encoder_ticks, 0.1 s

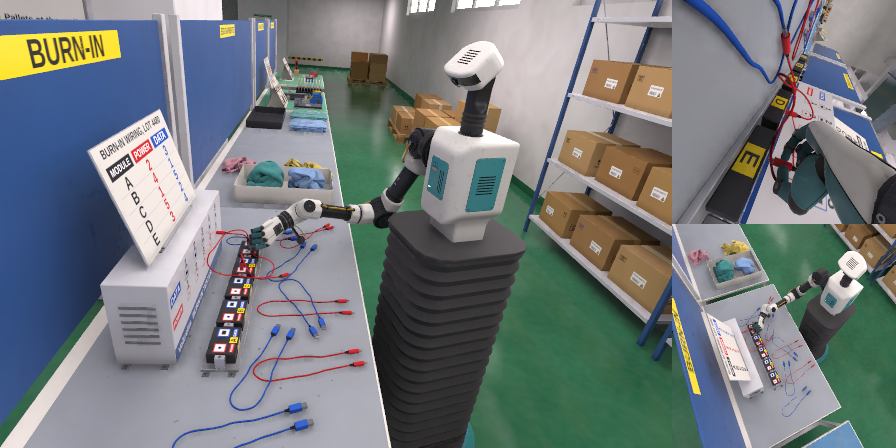R joints 5 24 98 62 -35 -114, 579 -302 916, 91 -23 -35, 25 97 3, 1, tips 18 35 106, 20 56 109, 6 46 62, -10 43 56, -22 42 51. Torso joints 402. Base. Camera 712 934 1619, -31 -84 -44, -95 31 8
2109,2320,3168,2752,1654,752,1,18,35,106,20,56,109,6,46,62,-10,43,56,-22,42,51,402,0,0,2048

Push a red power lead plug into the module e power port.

2112,2318,3165,2751,1653,751,0,19,45,101,21,47,103,6,46,62,-10,43,55,-21,42,51,402,0,0,2048
